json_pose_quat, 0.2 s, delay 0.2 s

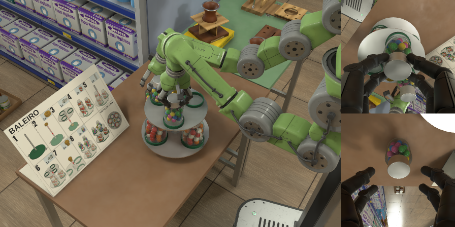R 700 -213 128, 33 -8 -94, 23 97 0, 78, tips 19 -47 146, 18 47 147, -18 47 146, -18 -47 146. L 529 30 298, 8 -15 -99, 89 46 0, 28, tips 19 21 146, 18 -23 146, -18 -23 146, -18 22 146. Base. Camera 263 888 1197, 21 -65 -73, -95 -31 0
{"right": {"position": [0.700, -0.213, 0.128], "rotation": [0.171, 0.115, 0.978, -0.020], "gripper": 0.078, "thumb": [0.019, -0.047, 0.146], "index": [0.018, 0.047, 0.147], "middle": [-0.018, 0.047, 0.146], "ring": [-0.018, -0.047, 0.146]}, "left": {"position": [0.529, 0.030, 0.298], "rotation": [0.071, 0.519, 0.851, -0.043], "gripper": 0.028, "thumb": [0.019, 0.021, 0.146], "index": [0.018, -0.023, 0.146], "middle": [-0.018, -0.023, 0.146], "ring": [-0.018, 0.022, 0.146]}, "base": [0.000, 0.000, 0.000]}

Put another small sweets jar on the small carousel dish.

{"right": {"gripper": 0.079, "index": [0.018, 0.048, 0.147]}, "left": {"position": [0.529, 0.031, 0.281], "gripper": 0.014, "thumb": [0.018, 0.006, 0.140], "index": [0.018, 0.000, 0.137], "middle": [-0.018, 0.001, 0.137], "ring": [-0.018, 0.000, 0.137]}}
